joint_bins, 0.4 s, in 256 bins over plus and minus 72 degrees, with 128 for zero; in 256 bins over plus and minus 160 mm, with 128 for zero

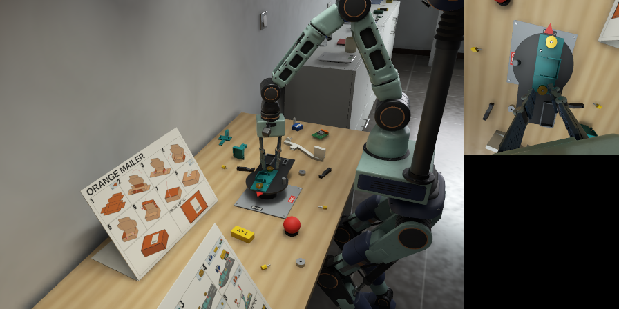R joints -5 21 15 123 -8 38 -91, 403 123 102, -1 0 -100, 89 45 -1, 32. Torso joints 288. Base. Camera -34 1289 865, 39 -77 -50, -90 -43 -4

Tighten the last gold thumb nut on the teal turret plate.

143 131 145 128 117 129 48 60 128 128 128 128
